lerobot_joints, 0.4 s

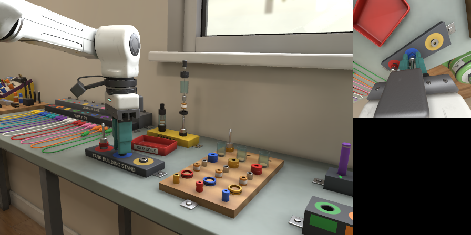R joints -95 55 87 71 -55 -82 42, 651 398 39, 0 0 -100, -34 -94 0, 20. Torso joints 504. Base. Camera 277 -80 246, 74 63 -23, 65 -76 2
{"j1.pos": -94.9, "j2.pos": 54.6, "j3.pos": 86.7, "j4.pos": 70.9, "j5.pos": -55.2, "j6.pos": -81.7, "j7.pos": 42.3, "grip.pos": 22, "t1.pos": 504.4, "forward.pos": 0.0, "left.pos": 0.0, "turn_left.pos": 0.0}

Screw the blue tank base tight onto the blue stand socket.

{"j1.pos": -94.5, "j2.pos": 59.2, "j3.pos": 93.3, "j4.pos": 70.3, "j5.pos": -61.3, "j6.pos": -77.6, "j7.pos": 92.8, "grip.pos": 11, "t1.pos": 504.7, "forward.pos": 0.1, "left.pos": -0.2, "turn_left.pos": 0.0}
